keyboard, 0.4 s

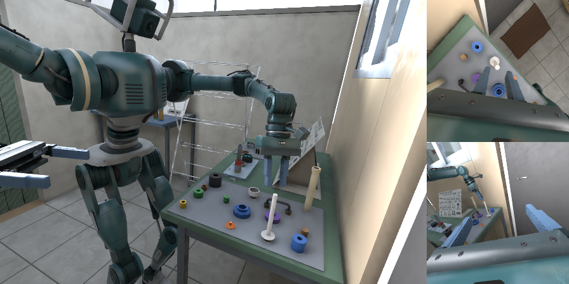R -270 194 379, 100 4 0, 0 0 -100, 110. L 186 275 524, 2 96 -27, -99 -2 -14, 32. Base. Camera 458, 2 31 95, 100 -7 0

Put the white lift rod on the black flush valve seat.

L> d4 f45 s3
